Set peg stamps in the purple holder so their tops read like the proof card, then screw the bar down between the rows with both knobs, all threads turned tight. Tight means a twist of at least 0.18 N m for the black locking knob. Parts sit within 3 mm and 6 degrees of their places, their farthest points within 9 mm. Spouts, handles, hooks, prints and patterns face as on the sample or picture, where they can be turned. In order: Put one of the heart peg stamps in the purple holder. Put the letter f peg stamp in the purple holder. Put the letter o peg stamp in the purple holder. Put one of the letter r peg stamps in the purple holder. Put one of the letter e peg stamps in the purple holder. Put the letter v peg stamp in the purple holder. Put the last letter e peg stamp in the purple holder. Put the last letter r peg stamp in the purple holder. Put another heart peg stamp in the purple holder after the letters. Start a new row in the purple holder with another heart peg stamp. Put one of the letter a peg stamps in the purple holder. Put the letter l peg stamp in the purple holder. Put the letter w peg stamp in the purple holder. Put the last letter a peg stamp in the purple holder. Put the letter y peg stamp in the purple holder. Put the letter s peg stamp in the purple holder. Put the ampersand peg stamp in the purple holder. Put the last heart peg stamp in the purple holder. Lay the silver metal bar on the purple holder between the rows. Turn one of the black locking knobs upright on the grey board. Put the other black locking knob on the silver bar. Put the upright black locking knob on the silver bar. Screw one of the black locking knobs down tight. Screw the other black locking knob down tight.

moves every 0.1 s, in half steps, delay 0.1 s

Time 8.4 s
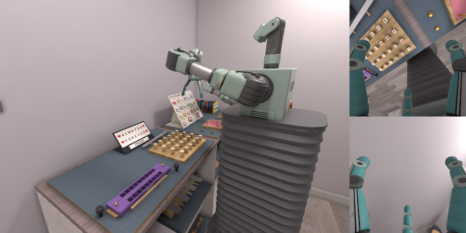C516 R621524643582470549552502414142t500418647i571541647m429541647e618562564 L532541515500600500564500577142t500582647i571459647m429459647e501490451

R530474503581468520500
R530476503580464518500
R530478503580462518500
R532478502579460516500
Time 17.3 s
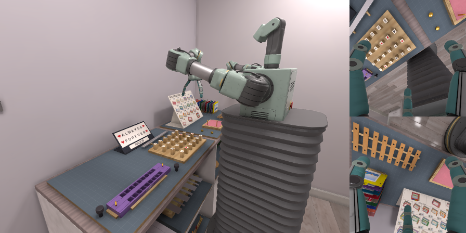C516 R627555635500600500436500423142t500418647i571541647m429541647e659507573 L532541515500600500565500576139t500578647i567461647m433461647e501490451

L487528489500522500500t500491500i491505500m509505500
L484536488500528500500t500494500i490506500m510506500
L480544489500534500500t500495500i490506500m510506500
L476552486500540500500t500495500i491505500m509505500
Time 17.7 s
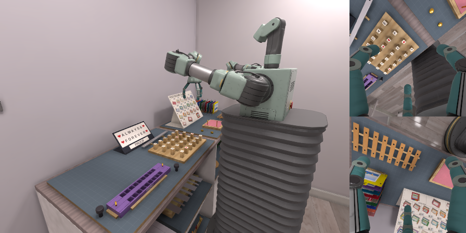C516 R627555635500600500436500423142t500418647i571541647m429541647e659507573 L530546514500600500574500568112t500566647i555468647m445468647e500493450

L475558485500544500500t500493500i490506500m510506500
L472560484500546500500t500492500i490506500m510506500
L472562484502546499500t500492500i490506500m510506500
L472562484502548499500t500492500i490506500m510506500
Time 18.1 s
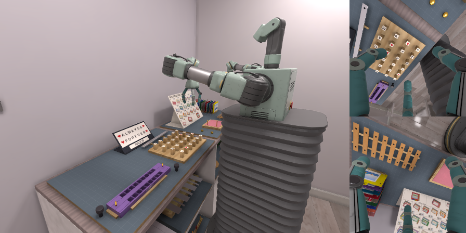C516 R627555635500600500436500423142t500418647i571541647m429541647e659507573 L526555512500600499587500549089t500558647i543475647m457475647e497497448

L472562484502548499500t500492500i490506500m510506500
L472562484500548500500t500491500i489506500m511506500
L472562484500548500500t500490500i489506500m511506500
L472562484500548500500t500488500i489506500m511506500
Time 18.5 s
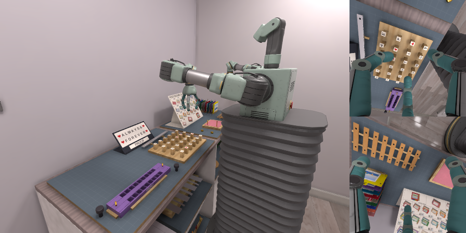C516 R627555635500600500436500423142t500418647i571541647m429541647e659507573 L521564510500600500596500526064t500548647i532482647m468482647e493502445

L472562484501548502500t500488500i495503500m505503500
L471562482501548502500t500487500i496503500m504502500
L472564484500548500500i498501499
L472562484500548500500t500492497i487507495m513508495e487540486
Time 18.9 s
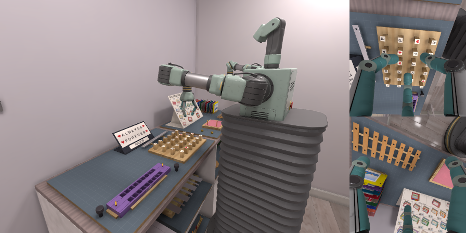C516 R627555635500600500436500423142t500418647i571541647m429541647e659507573 L517574508500600500600500502043t500533647i524486647m476486647e491507443

L472562484500548500500t500496500i499500500m501501500e488544488
L472564484500548500500t500493498i493504497m508505497e490544490
L472562484502548499500t500486495i487508493m513507493e490536487
L473564486502546499500t500500501i504498501m496497501e492538491
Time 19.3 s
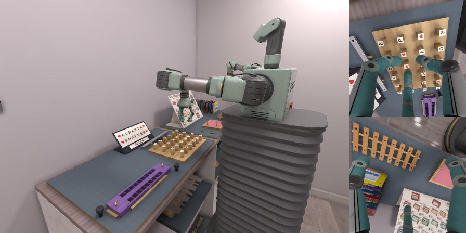C516 R627555635500600500436500423142t500418647i571541647m429541647e659507573 L513584506500600500597500477027t500525646i518490645m483490645e489513441

L473564486500544500500t500504502m492495503
L476564486500540500500
L477560488501538502500
L484552488501528502500
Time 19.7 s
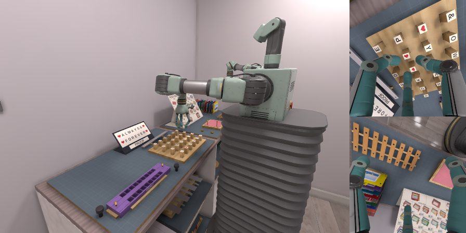C516 R627555635500600500436500423142t500418647i571541647m429541647e659507573 L509594505500600500589500455034t500526646i521488646m479487646e488518439

L491544492501520502500
L494538494
L497534495500506500500
L498524497
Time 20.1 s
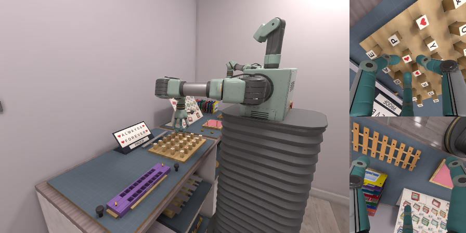C516 R627555635500600500436500423142t500418647i571541647m429541647e659507573 L507601504500600500584500446036t500526647i522487646m478487647e487522438

hold
hold
hold
hold
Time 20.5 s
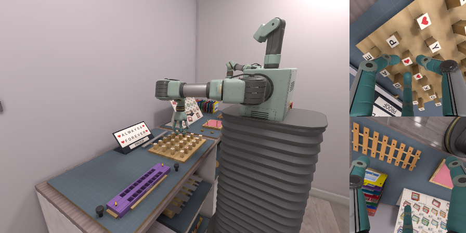C516 R627555635500600500436500423142t500418647i571541647m429541647e659507573 L507604504500600500584500445036t500526647i522487646m478487647e488524439

hold
hold
L501496495
L501494495
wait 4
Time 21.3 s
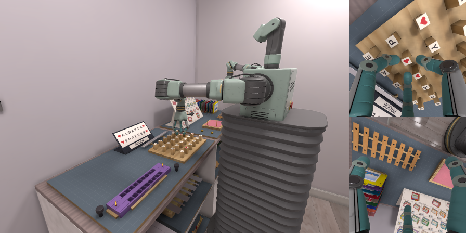C516 R627555635500600500436500423142t500418647i571541647m429541647e659507573 L507603503500600500584500445036t500526647i522487646m478487647e487524438

L500512500502506499500t500495500i497502500m504503500
L498524501502510499500
L498530501502512499500t500495500i496502500m504503500
L500526500500508500500t500495500i496502500m505503500
Lt500495500m505502500
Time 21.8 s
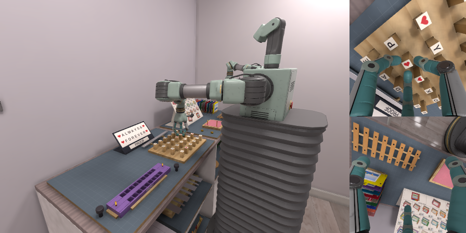C516 R627555635500600500436500423142t500418647i571541647m429541647e659507573 L507606504500600500581500442027t500521647i519489646m481490647e488526439

L502508499t500495500i496502500m505502500
Lt500495500i496502500m505503500
L501496497t500495500i499501500m501500500
L501474497t500499499i499501499m503501498
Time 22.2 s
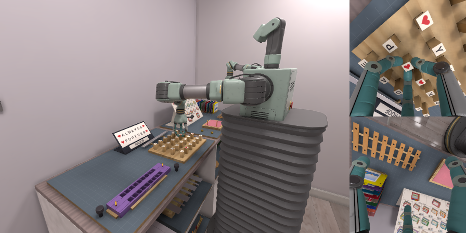C516 R627555635500600500436500423142t500418647i571541647m429541647e659507573 L507608504500600500581500441018t500516647i516490647m485492648e488527439

L500446496t500497498i494503497m507504496
L497410490500498500500t500495497i490505495m511506494
L493388476500492500500i491504496m509505496
L478396439500480500500t500496498i493503497m508503496
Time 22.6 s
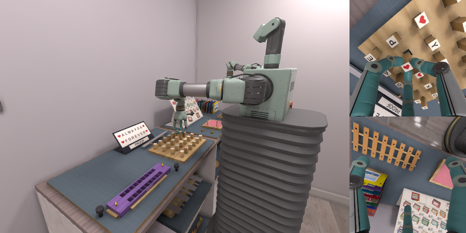C516 R627555636500600500436500423142t500418647i571541647m429541647e659507573 L506601504500600500581500441016t500514646i516492646m486493646e488523438

L463420397500464500500t500498499i494502498m506502498
L449452361500452500500
L442476341500446500500
L438490335498444501500m507502497
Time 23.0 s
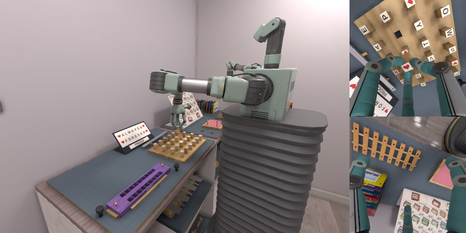C516 R627555635500600500436500423142t500418647i571541647m429541647e659507573 L501589490500600500590500456016t500514646i516491646m486492647e483514426

L439496332497442499500
L439498332497442499500
L439498332498442501500
L439498332498442501500
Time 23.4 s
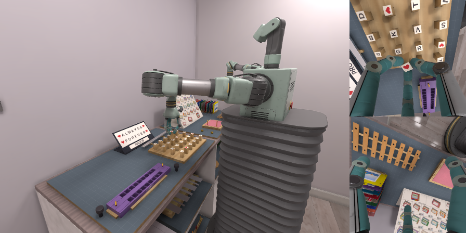C516 R627555635500600500436500423142t500418647i571541647m429541647e659507573 L491588465500600500599500484016t500514646i516491646m486492647e480514400

L438500330498442501500
L438500330498440501500
L439500332498442501500
L439498332498442501500
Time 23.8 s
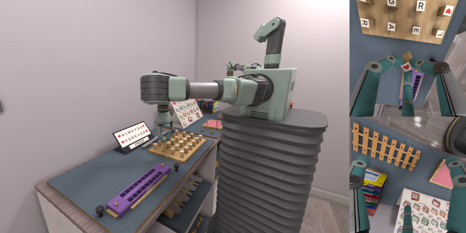C516 R627554635500600500436500423142t500418647i571541647m429541647e659507573 L482588440500600499599500514016t500514646i516491646m486492647e484516374

L439500332498442501500i493501497
L439500332498442501500
L439500332499442503500
L439498332499442503500t500498499
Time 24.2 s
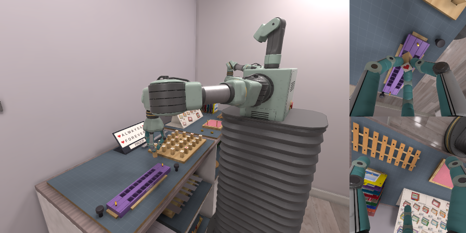C516 R627554635500600500436500423142t500418647i571541647m429541647e659507573 L472589415500600499590501543016t500514646i516491646m486492647e494519352

L441498331499442503500
L439498332498442501500
L440504334498442501500
L444526345498446501500
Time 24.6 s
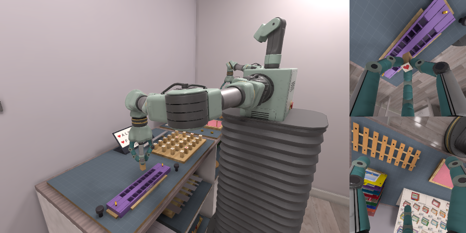C516 R627554635500600500436500423142t500418647i571541647m429541647e658507573 L463589390499600498573501568016t500514646i516491646m486492647e506523337

L453552363498452501500
L467570404499468503500i492502497m509502496
L481576444499480503500i493502497m508502496
L493556476
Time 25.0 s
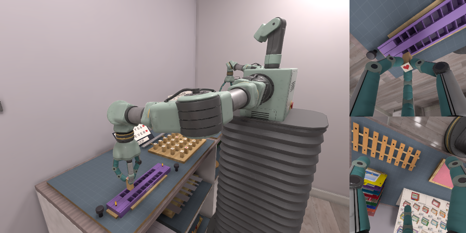C516 R627554635500600500436500423142t500418647i571541647m429541647e658507573 L455596371500600498555502583016t500514646i516491646m486492647e512525332

Lm508502497
Lt500499499
L503502498
Lt500499500
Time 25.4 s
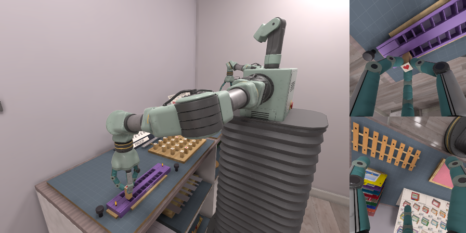C516 R626554635500600500436500423142t500418647i571541647m429541647e658507573 L455602369499600498553502585016t500515646i516491646m486492647e512525332

hold
L502498499
L505496501498502501500
L510496501497502502500
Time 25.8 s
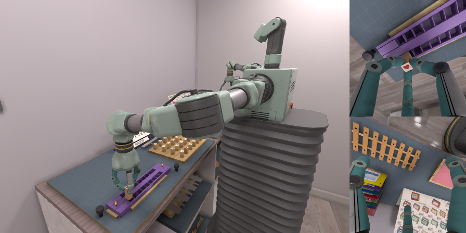C516 R627554635500600500436500423142t500418647i571541647m429541647e658507573 L455602369499600498553503585016t500515646i516491646m486492647e512525332

hold
hold
L504502500
L502510499
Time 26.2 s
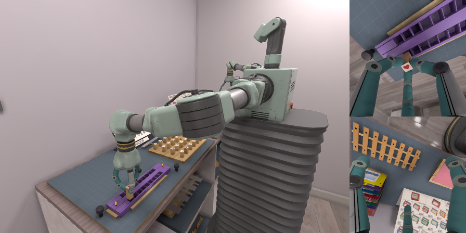C516 R627554635500600500436500423142t500418647i571541647m429541647e658507573 L456602369498600496554504584016t500515646i516491646m486492647e512525331

L502520499
L502526499
L502526499
L502522499
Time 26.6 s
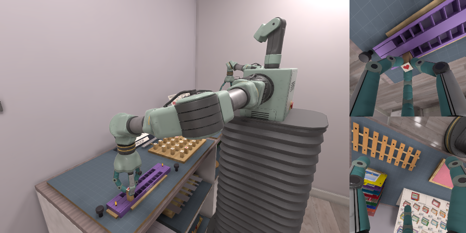C516 R627554635500600500436500423142t500418647i571541647m429541647e658507573 L456605369498600496554504584016t500515646i516491646m486492647e512525332

L502514499
hold
L502502499
hold
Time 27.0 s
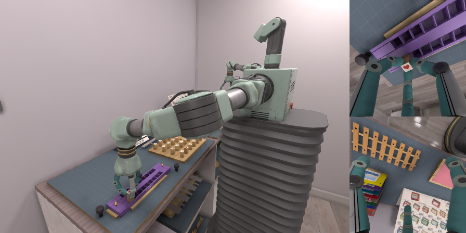C516 R627554635500600500436500423142t500418647i571541647m429541647e658507573 L456607370498600496554504584016t500515646i516491646m486492647e511525332

Li492501497
hold
hold
hold
hold
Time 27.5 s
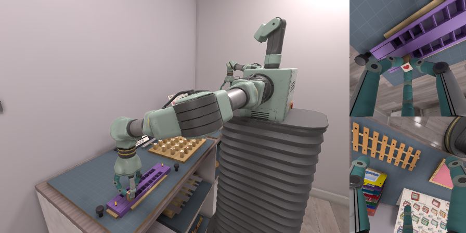C516 R627554635500600500436500423142t500418647i571541647m429541647e658507573 L456607370498600496554504584016t500515646i516491646m486492647e511525332

L503500501
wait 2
Lm509502496
Lt500498499i492502497m510502496
Lt500497498i491503496
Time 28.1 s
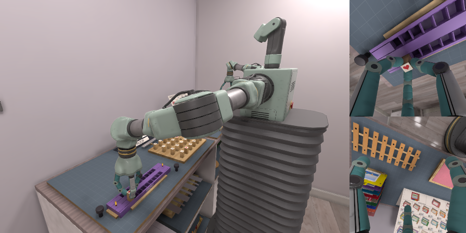C516 R627554635500600500436500423142t500418647i571541647m429541647e658507573 L456607370498600496554504584016t500514646i516491646m486492647e511525332

Li490503496
L502498499t500499499i495501498m505501498
L502496499t500501501i500500501m500501500
Lt500502501i501499500m499499500
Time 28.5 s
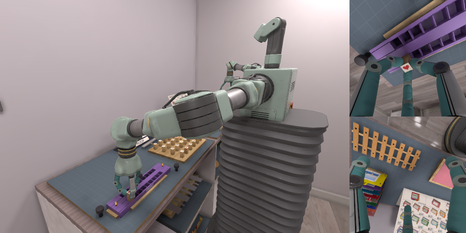C516 R627554635500600500436500423142t500418647i571541647m429541647e658507573 L456607370498600496554504584017t500514646i516490646m486492647e511525332

L502494499t500503501i502499500m498499500
L502480499t500504500i503498499m497498499
L500458500t500509500i507496500m492495500
L504442519501484502500t500509500m493496500
L510438552501456502500i503498500
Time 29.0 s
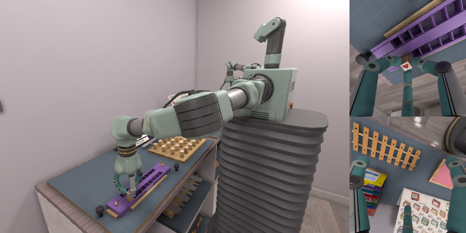C516 R626554635500600500436500423142t500418647i571541647m429541647e658507573 L456606370498600496554504584025t500519646i519489646m482490646e512525332

L516450588504426502500i501500500m498499500
L518468614504408502500
L521484627504398502500
Re492500502 L522494629504394502500e436484565
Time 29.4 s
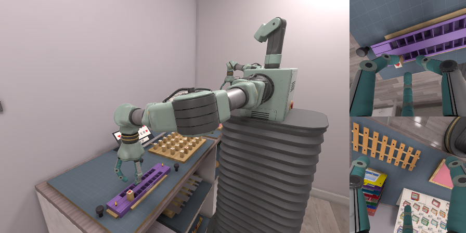C516 R627554635500600500436500424142t500418647i571541647m429541647e658507573 L458598380498600497528504596036t500526646i523487646m477487647e509524334

L523498630504390502500
L523496630504390502500
L523496630504390502500
L524496629503390501500
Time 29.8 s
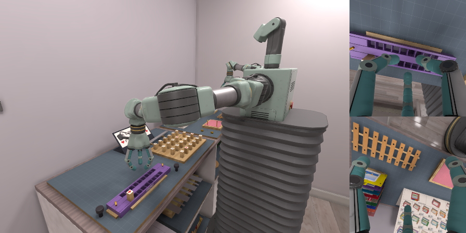C516 R626554635500600500436500423142t500418647i571541647m429541647e658507573 L461597400498600497474502596036t500526646i523487646m477487647e500522344

L523498630503390501500
L523498630503390501500
L523498630504390502500
L523498630504390502500
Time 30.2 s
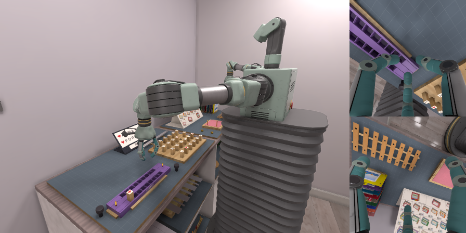C516 R627554635500600500436500423142t500418647i571541647m429541647e659507573 L464597419499600497426501568036t500526646i523487646m477487647e491521357

L523498630504390502500
L523498630503390501500
L523498630503390501500e465514620
L523498630503390501500e472516618
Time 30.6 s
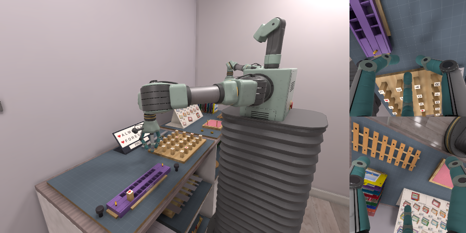C516 R627554635500600500436500423142t500418647i571541647m429541647e659507573 L467597439499600498402499518036t500526646i523487646m477487647e484523373

L523498630503390501500e477518624
L523498630503390501500e484522623
L522498629503390501500
L523502628503390501500
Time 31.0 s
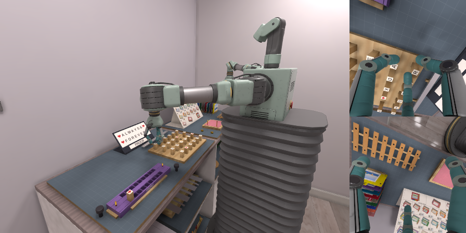C516 R627555635500600500436500423142t500418647i571541647m429541647e659507573 L470597459500600499407499462036t500526646i523487646m477487647e480525391

L520514611503404501500
L516534583503428501500
L510542550502454499500
L505532525
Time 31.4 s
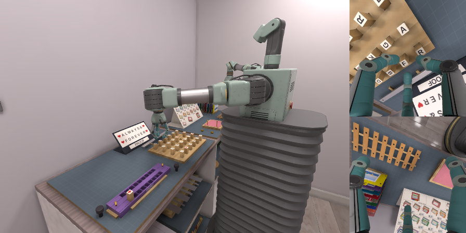C516 R627555636500600500436500423142t500418647i571541647m429541647e659507573 L473599477500600499438499421036t500526646i523487646m477487647e480529407

L502516508
hold
hold
hold
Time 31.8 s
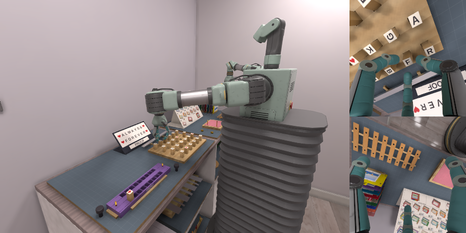C516 R627554635500600500436500423142t500418647i571541647m429541647e659507573 L474603480500600500447500415036t500526646i523487646m477487647e481533411

hold
L499512498501508502500t500495500i496502500m505502500
L499524498501512502500
L499530498501512502500m505502500
L499526498t500495500i496502500m505503500
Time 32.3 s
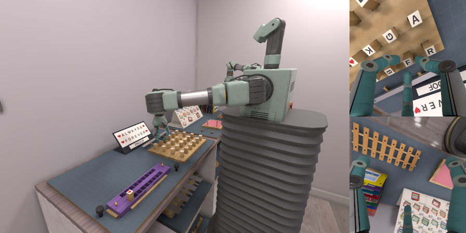C516 R627555635500600500436500423142t500418647i571541647m429541647e659507573 L474605480500600500444500417030t500522646i521488646m480488647e481534411

L501518497t500495500i496502500m504503500
Lm504503500
L501502497t500495500i496502500m505503500
L501494497t500495500i496502500m501500500
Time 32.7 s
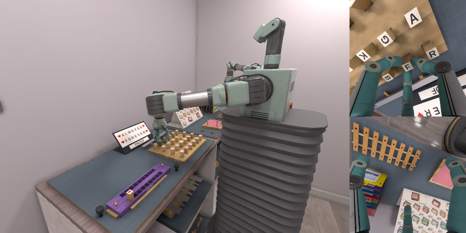C516 R627555635500600500436500423142t500418647i571541647m429541647e659507573 L474608480500600500442500419020t500517646i517490646m484491647e481536411

L501472497t500499500i499501500m503501499
L500442496500502500500t500497498i494503497m507504496
L498404485500510500500t500497497i493504496m510506495
L496382470500524500500t500497498i494502497m507504496
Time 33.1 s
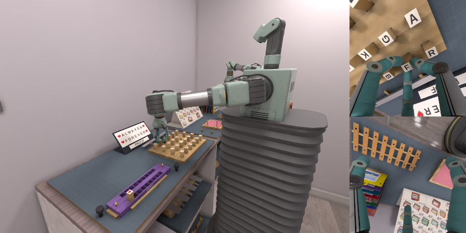C516 R627555635500600500436500423142t500418647i571541647m429541647e659507573 L474606480499600500442500419018t500515647i516491647m485492647e481534411

L492394435500552500500
L489424402500580500500
L485460375499600498500
L482482362497610499500m507502497
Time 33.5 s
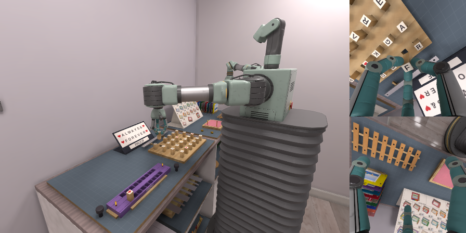C516 R627555636500600500436500423142t500418647i571541647m429541647e659507573 L473590474499600500427500432016t500515646i516492646m486493646e480524403

L481492360497614499500m507503497
L481496360497616499500t500496498i493502497m508503496
L483498359497618499500t500495498i492502496m509504496
L483498359497618499500
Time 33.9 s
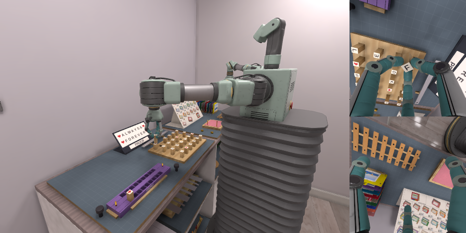C516 R627554635500600500436500423142t500418647i571541647m429541647e659507573 L469588454499600500401499483016t500515646i516492646m486492646e481520384

L482498358497618499500t500496498
L482498358497616499500
L482500358497616499500
L483498359497616499500
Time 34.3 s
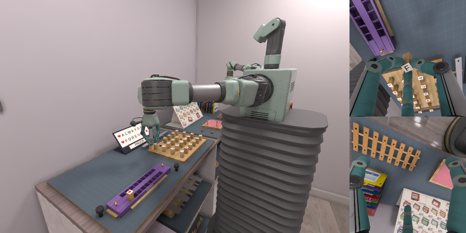C516 R627554635500600500436500423142t500418647i571541647m429541647e659507573 L467588433499600499409500542016t500514645i515491646m486492646e487518366

L483498359496618498500
L484498361496618498500
L483500359496618498500
L483500359496618498500
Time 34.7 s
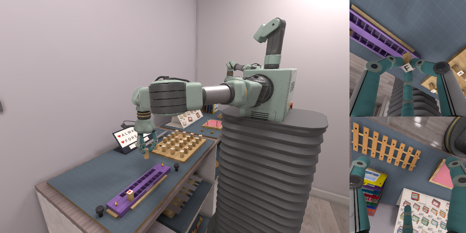C516 R627554635500600500436500423142t500418647i571541647m429541647e658507573 L464588412499600498449501586016t500514645i515491646m486492646e496519350

L483500359498618497500
L484502361498618497500
L484522366498614497500
L486546376497604499500
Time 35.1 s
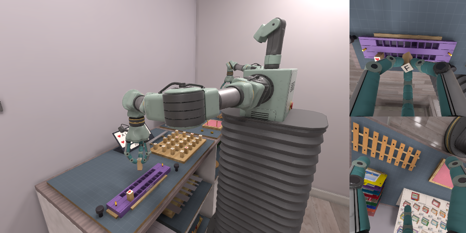C516 R627554635500600500436500423142t500418647i571541647m429541647e658507573 L461589391499600498506502600016t500514645i515491646m486492646e506523338

L490570407497578499500
L495576443497548499500
L498560473t500498499i493501497m509503496
Lt500499500i494501498m508502497
